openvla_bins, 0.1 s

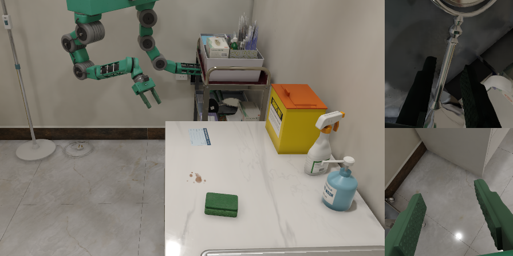R -196 -120 1840, 51 86 -4, -66 36 -66, 60. L 201 -192 2536, 33 94 -11, 66 -31 -69, 30. Base. Camera 1647, 4 -86 -51

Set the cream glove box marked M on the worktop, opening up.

128 128 128 128 128 128 146 128 128 128 128 128 128 88 128 128 128
